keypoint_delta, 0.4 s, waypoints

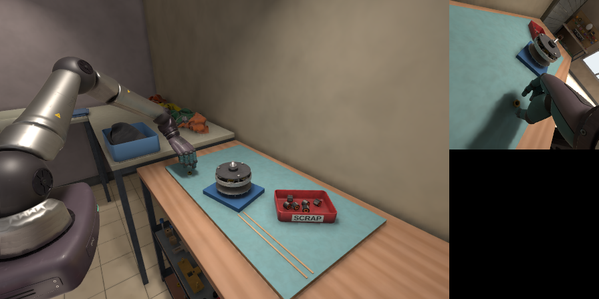R -167 452 852, 0 100 0, 79 0 -61, 17, tips 15 24 125, 15 69 125, 7 43 74, -10 40 66, -22 39 60. Base. Camera 502, -1 41 91, 100 3 0

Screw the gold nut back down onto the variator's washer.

R500523500496499504503499498t500499500i500500500m500501499r500500500l500500500 B500500500
